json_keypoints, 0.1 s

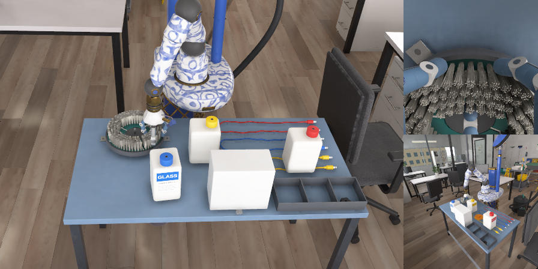R 297 -216 61, -1 0 -100, 27 -96 0, 61, tips 0 -38 146, 32 19 147, -35 20 147. Base. Camera 1729 -468 1272, -74 24 -63, 26 96 6
{"arm": {"points": [297.7, -216.6, 181.5, 285.7, -177.6, 61.6, 307.6, -255.2, 61.3], "thumb": [0.0, -37.6, 146.3], "index": [31.8, 18.5, 146.5], "middle": [-35.3, 19.9, 146.7]}, "base": [0.0, 0.0, 0.000]}

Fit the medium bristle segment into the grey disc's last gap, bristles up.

{"arm": {"points": [297.8, -216.8, 197.9, 284.2, -172.1, 78.1, 309.3, -261.0, 77.7], "thumb": [0.0, -43.9, 146.3], "index": [37.1, 21.9, 146.5], "middle": [-39.7, 22.6, 146.7]}, "base": [0.0, 0.1, 0.000]}
